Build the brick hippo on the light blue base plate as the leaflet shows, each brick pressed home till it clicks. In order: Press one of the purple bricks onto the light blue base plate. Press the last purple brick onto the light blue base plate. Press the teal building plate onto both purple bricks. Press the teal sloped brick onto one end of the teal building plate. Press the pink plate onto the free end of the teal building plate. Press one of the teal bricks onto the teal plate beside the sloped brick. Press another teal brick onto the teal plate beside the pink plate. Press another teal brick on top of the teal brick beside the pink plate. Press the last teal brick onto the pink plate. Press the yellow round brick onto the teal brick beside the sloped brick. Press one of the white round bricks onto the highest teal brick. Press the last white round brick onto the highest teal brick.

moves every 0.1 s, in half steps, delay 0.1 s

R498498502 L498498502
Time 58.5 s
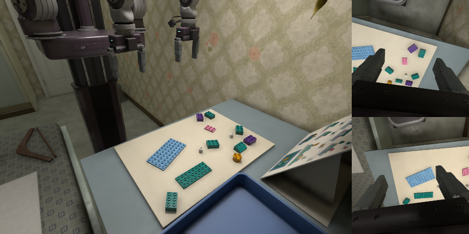C533 R459552401500600500575500566094e425435412 L514550447499600501575500566094e484432467

B504502499
B515506495
R500500498 B530511489
B543515485
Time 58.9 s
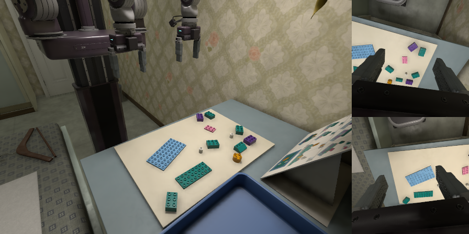C533 R461552399500600499576500565094e427435410 L516549445500600500576500565094e486432465

B551518483
B555520482
B552519482
L493496503 B545516484
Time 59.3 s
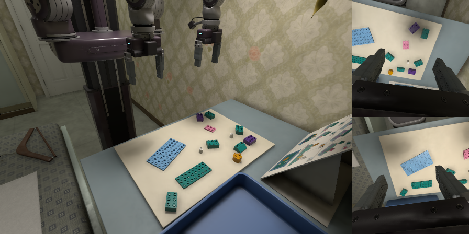C533 R479553384499600500579501562094e443435399 L536550427499600501579500561094e504432451

B533512488
B518506494
hold
hold
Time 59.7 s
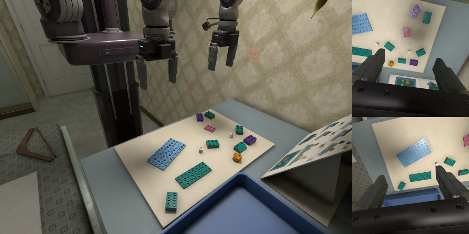C533 R487553376499600500581501559094e453435390 L546550417499600501581500559094e516432440

hold
hold
hold
hold
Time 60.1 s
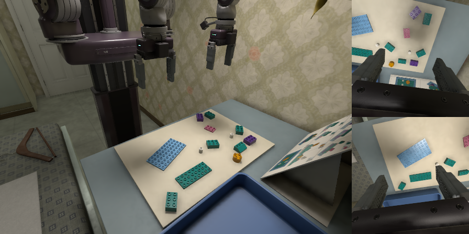C533 R486552377500600500581500559094e454435390 L545550418499600501581500559094e516432440

hold
hold
hold
hold
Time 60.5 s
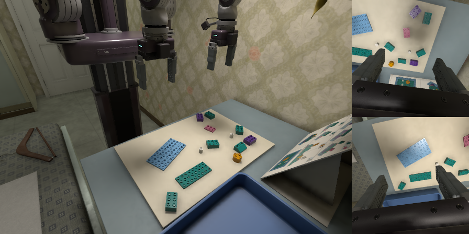C533 R486552376499600500581501559094e454435390 L545550418499600501581500559094e517432440

R489510475500490500470 L514522489500500500470
R477522449500480500500 L531548476
R468534426500472500500 L546574464
R462540411500466500500 L553586457
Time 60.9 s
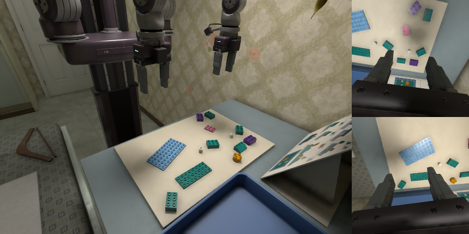C533 R483555370499600500575500567064e454437386 L549556415499600501581501559064e521436436

R458542404498464500500 L558594454498502498500
R456542404498462500500 L558596454
R453542405498462500500 L558596456
R454542403498462500500 L557596458
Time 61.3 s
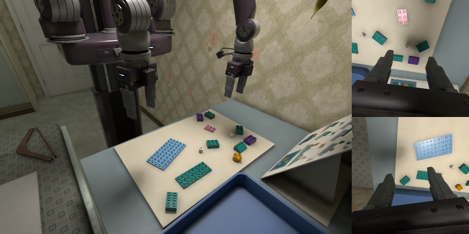C533 R475565350500600501555499584064e453443372 L561577405498600501581501558064e535454426

R456542404496462499500 L558596456
R456542404496462499500 L558598456
R456542404498462500500 L557598458
R457540406498464500500 L552596461
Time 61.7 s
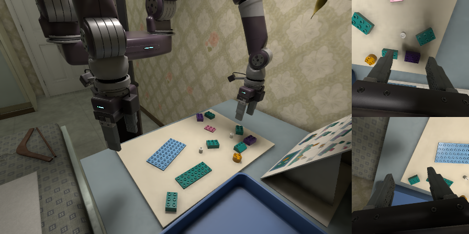C533 R467574330500600501530499595064e448453357 L574597396498600501581501558064e544477419

R464534424498470500500 L541580469497502495500
R472524446498478502500 L526560481
R483512472498488502500 L512532492
R494502491
